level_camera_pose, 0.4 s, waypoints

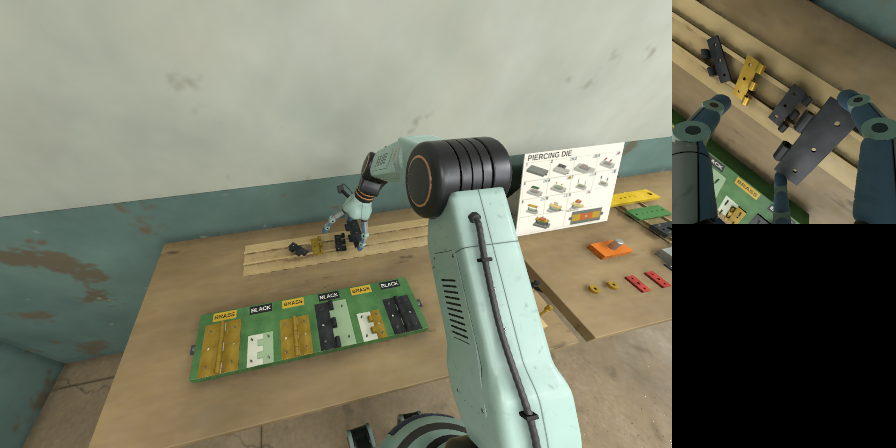R 34 605 551, -32 95 -7, 93 32 19, 134, tips 0 -74 149, 68 33 147, -68 33 147. Base. Head -12 46. Camera 1538, 0 72 70, 100 0 0
R509651388468595493593532519134t500500500i500500500m500500500 B500500500 E500500

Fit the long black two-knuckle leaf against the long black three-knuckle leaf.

R503650352468595493593532519119i482496503m518495503
